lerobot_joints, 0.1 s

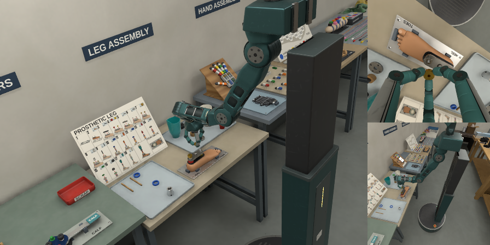R joints -7 24 66 -40 -95 -83, 506 -17 133, 0 0 -100, 3 100 0, 19, tips 0 -18 152, 16 9 152, -15 9 152. Torso joints 804. Base. Camera -581 993 1119, 65 -57 -50, -71 -69 -14
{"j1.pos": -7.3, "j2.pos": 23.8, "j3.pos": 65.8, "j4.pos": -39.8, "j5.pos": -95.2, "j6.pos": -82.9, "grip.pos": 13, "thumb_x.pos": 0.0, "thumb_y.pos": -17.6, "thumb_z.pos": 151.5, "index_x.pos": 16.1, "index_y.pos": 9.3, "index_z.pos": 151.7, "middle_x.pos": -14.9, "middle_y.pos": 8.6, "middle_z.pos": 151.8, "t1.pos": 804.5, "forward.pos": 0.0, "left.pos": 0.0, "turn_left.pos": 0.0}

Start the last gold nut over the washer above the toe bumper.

{"j1.pos": -7.1, "j2.pos": 23.2, "j3.pos": 66.6, "j4.pos": -39.8, "j5.pos": -95.2, "j6.pos": -83.2, "grip.pos": 3, "thumb_x.pos": 0.0, "thumb_y.pos": -7.8, "thumb_z.pos": 146.8, "index_x.pos": 5.0, "index_y.pos": -0.8, "index_z.pos": 144.8, "middle_x.pos": -4.9, "middle_y.pos": -0.4, "middle_z.pos": 145.8, "t1.pos": 804.5, "forward.pos": 0.1, "left.pos": 0.0, "turn_left.pos": 0.0}
